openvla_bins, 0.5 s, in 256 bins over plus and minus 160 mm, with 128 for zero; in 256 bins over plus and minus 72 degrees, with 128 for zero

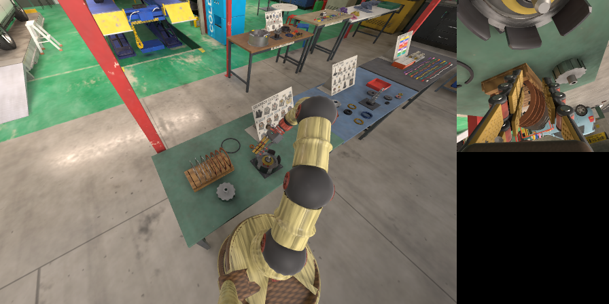R 185 1 972, -63 69 37, 25 62 -74, 28. Base. Camera 931, 0 -59 -81

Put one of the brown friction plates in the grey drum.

76 118 133 81 129 154 53 128 128 128
